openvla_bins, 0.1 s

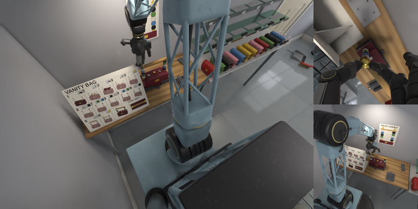R -94 -259 814, 0 51 86, 16 -85 50, 17, tips 0 -21 175, 30 98 175, 0 18 178, -30 96 176. Camera 798, 0 -51 -86

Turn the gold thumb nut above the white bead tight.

128 128 128 128 122 117 29 128 126 128 128 128 128 128 130 128 128 128 128
